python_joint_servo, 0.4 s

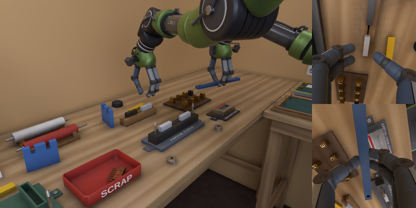R joints 4 2 107 -9 -74 -166, 524 -266 112, -7 2 -100, -95 30 7, 9, tips 0 -13 144, 12 13 147, -12 13 147. L joints -26 37 52 -18 -58 -149, 680 -37 95, -7 1 -100, 100 1 -7, 30, tips 0 24 146, 12 -23 147, -12 -23 147. Torso joints 696. Base. Camera 121 535 368, 62 -69 -37, -75 -67 0
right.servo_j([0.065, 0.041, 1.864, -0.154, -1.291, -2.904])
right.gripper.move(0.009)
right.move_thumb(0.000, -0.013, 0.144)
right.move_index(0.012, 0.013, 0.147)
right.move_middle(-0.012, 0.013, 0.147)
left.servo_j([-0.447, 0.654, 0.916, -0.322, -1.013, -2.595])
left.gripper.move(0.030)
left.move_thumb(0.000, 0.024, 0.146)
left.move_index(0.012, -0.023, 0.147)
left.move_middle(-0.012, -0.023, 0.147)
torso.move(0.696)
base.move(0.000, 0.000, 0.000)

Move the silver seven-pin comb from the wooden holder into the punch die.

right.servo_j([0.065, 0.041, 1.866, -0.153, -1.293, -2.905])
right.gripper.move(0.000)
right.move_thumb(0.000, 0.015, 0.128)
right.move_index(0.012, -0.012, 0.135)
right.move_middle(-0.012, -0.010, 0.135)
left.servo_j([-0.444, 0.672, 0.863, -0.305, -0.973, -2.601])
left.move_thumb(0.000, 0.024, 0.145)
left.move_index(0.012, -0.024, 0.147)
left.move_middle(-0.012, -0.024, 0.147)
